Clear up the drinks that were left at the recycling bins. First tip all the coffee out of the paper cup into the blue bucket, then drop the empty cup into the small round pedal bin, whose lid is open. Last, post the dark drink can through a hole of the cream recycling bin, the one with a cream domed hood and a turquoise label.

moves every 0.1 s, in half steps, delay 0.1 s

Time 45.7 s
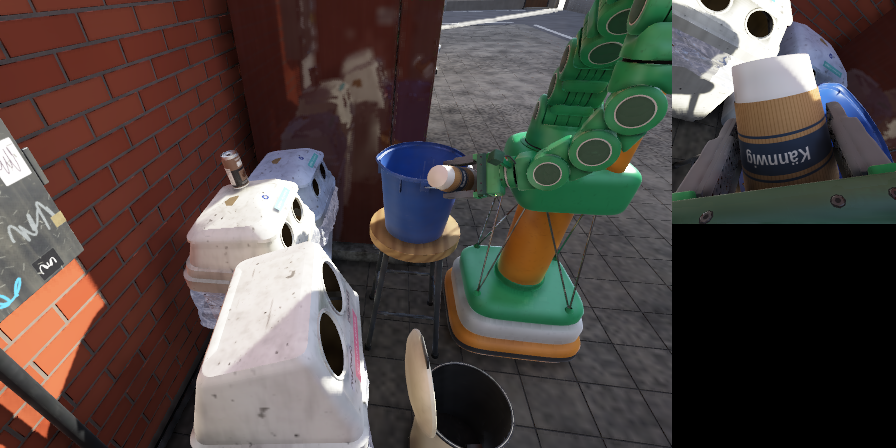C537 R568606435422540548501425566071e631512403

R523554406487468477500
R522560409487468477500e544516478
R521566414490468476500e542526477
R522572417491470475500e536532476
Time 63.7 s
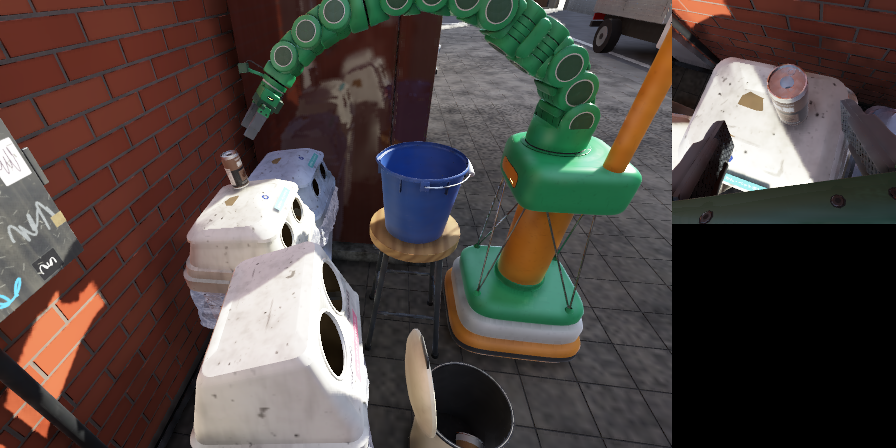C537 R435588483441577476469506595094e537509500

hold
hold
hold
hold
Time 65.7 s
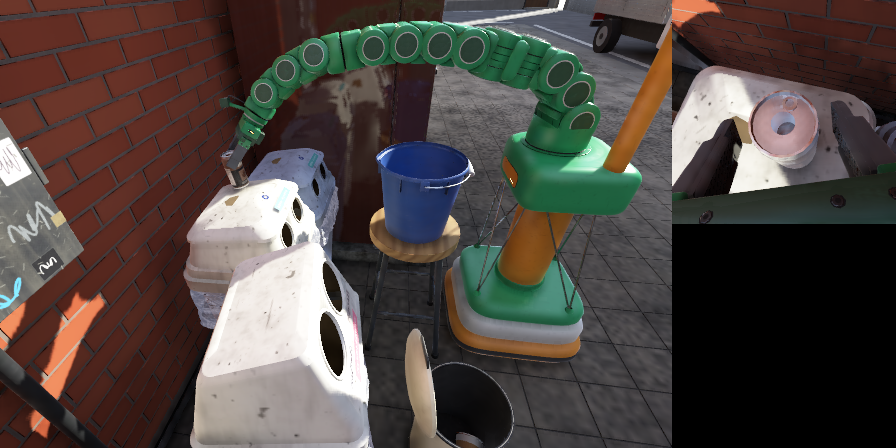C537 R419609477442578476470507595079e523536496

hold
R500498500500500500497
hold
R500498500500500500497
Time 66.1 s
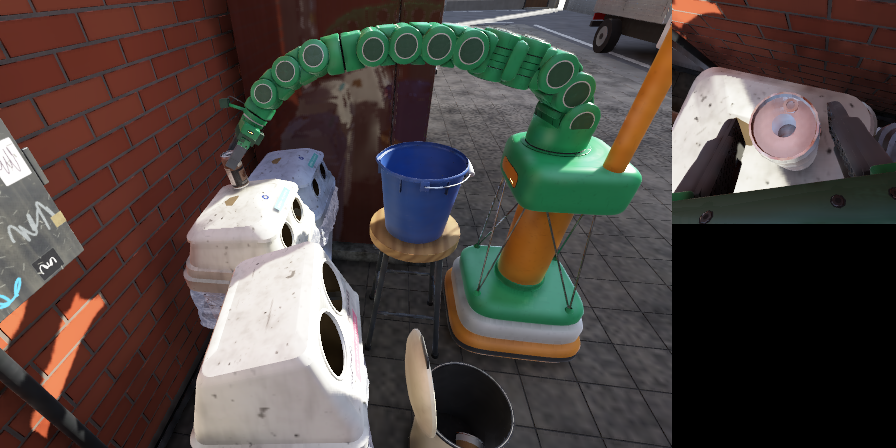C537 R419609477442578476470507595073e523536496

hold
R500500500500500500497
R500500500
R500498500500500500497
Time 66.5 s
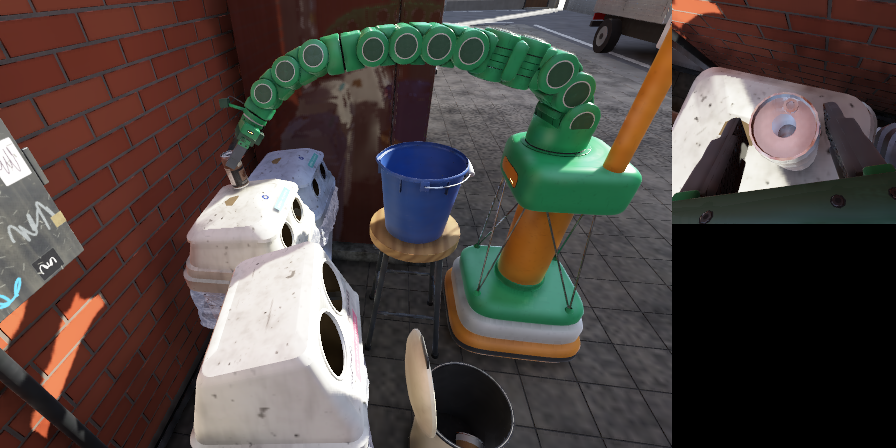C537 R419609477442578476470507595067e523537496

hold
R500500500500500500497
hold
R500500500500500500497
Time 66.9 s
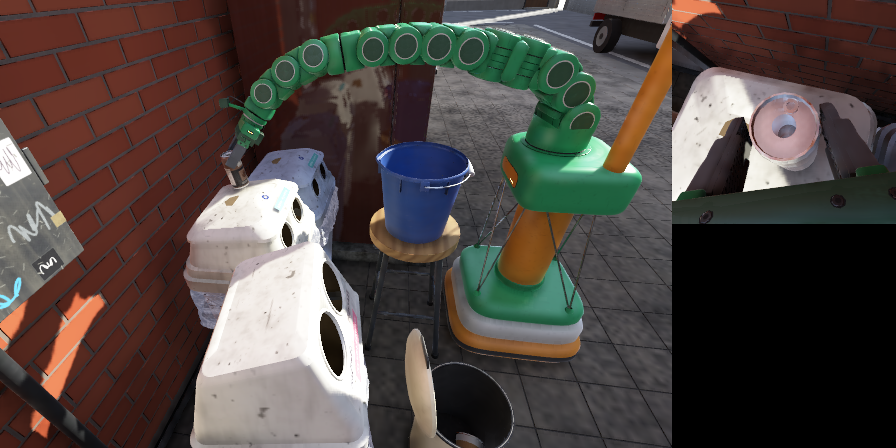C537 R419609477442578476470507595061e523537496

hold
R502500501500500500497
hold
R500498500500500500497
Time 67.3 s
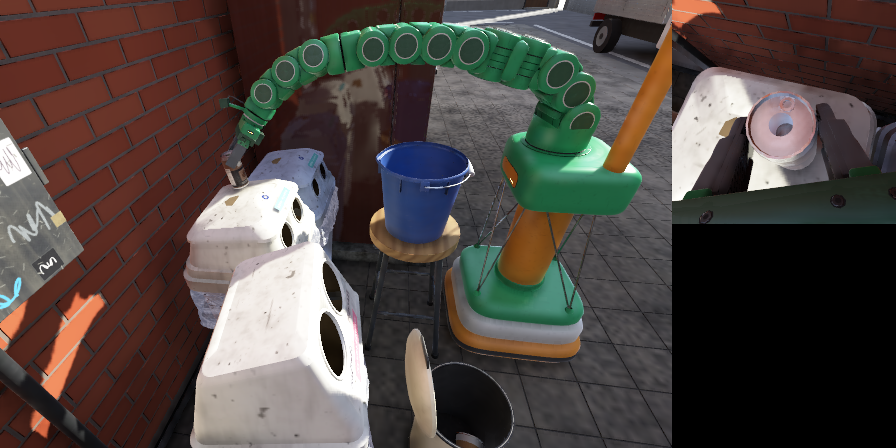C537 R419609477442578476470507595055e523536496

hold
R500502500500500500497
hold
R501502498500500500497
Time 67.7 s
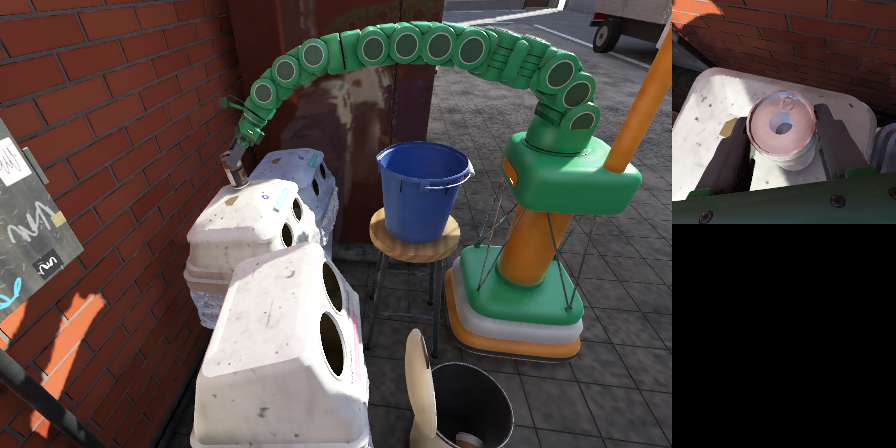C537 R419609477442578476470507595052e523536496

R500498500
R502486501
R507468504
R525454509500500500497
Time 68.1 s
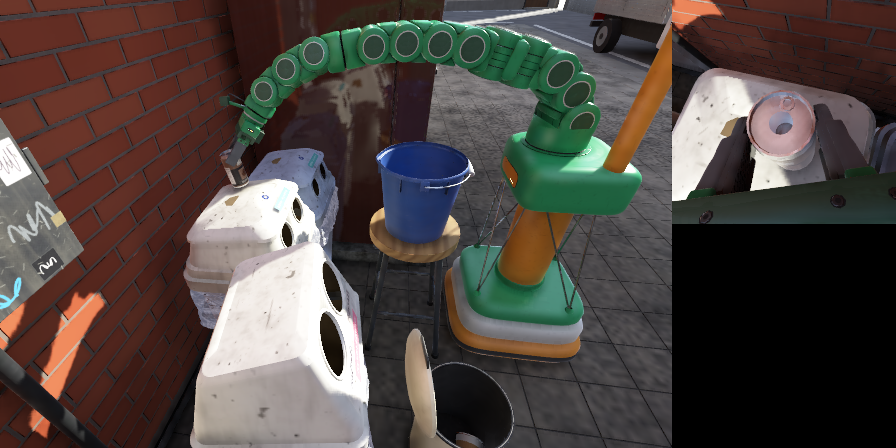C537 R420605478442578476470507595051e524533496

R542450516
R542460516
R531470510
R518490505
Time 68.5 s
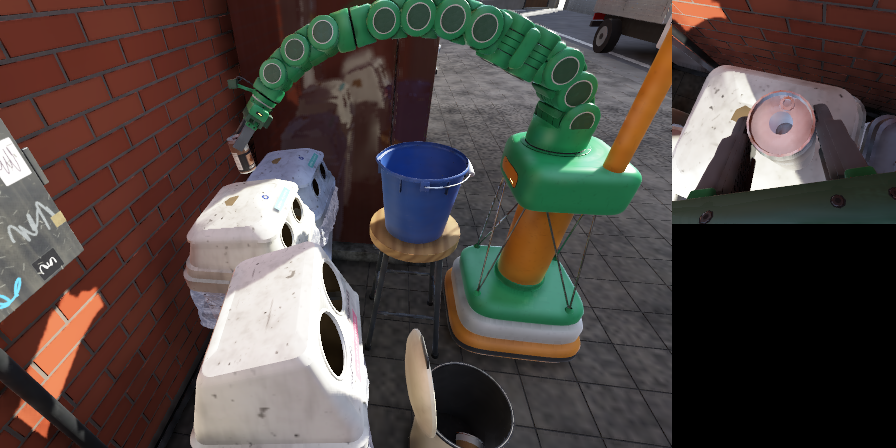C537 R427597480441577476470507595051e530522498

hold
R500498500
hold
hold
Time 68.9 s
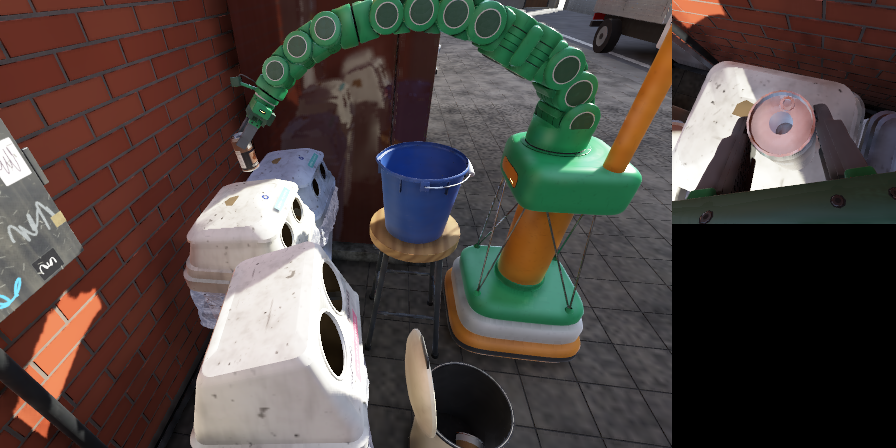C537 R428596481442578476470507595051e531519498

hold
hold
hold
hold
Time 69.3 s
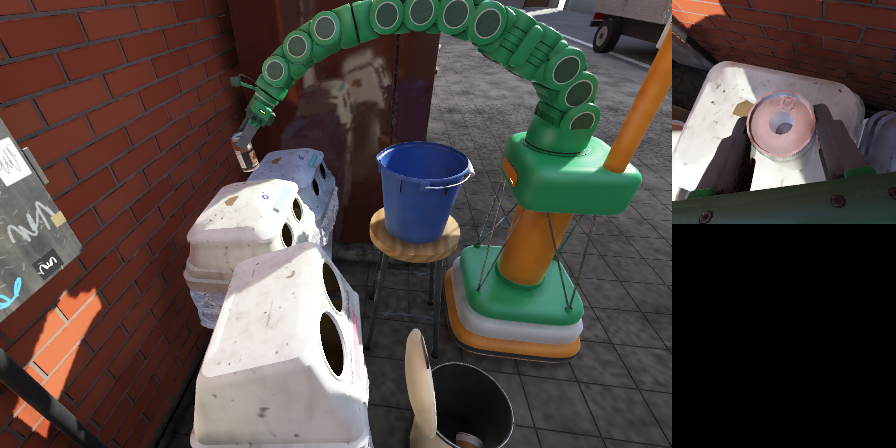C537 R428596481442578476470507595051e531519498

hold
R507498495506492501500
R516498488513484505500
R527500480521474507500
